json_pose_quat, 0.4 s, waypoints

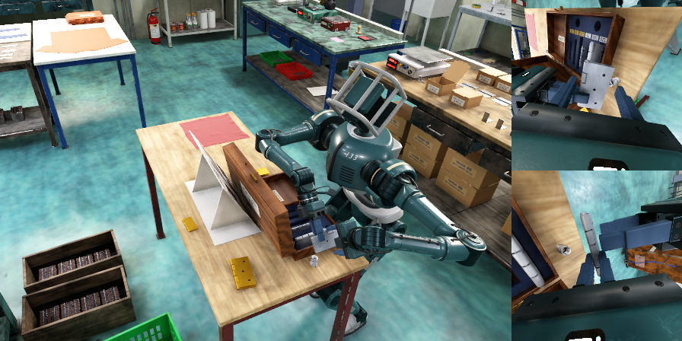R 371 257 149, 0 68 -74, 0 74 68, 11. L 336 289 153, 1 -71 -71, 0 71 -71, 70. Base. Camera 965 970 1066, -36 -73 -58, -90 43 2
{"right": {"position": [0.371, 0.257, 0.149], "rotation": [0.001, 0.001, -0.932, -0.363], "gripper": 0.011}, "left": {"position": [0.336, 0.289, 0.153], "rotation": [0.005, -0.002, 0.924, -0.383], "gripper": 0.070}, "base": [0.000, 0.000, 0.000]}

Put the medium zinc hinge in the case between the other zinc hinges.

{"right": {"position": [0.352, 0.173, 0.139], "rotation": [0.001, 0.001, -0.993, -0.116], "gripper": 0.000}, "left": {"position": [0.367, 0.362, 0.164], "rotation": [-0.029, -0.073, 0.930, -0.359], "gripper": 0.091}, "base": [-0.001, 0.000, 0.000]}
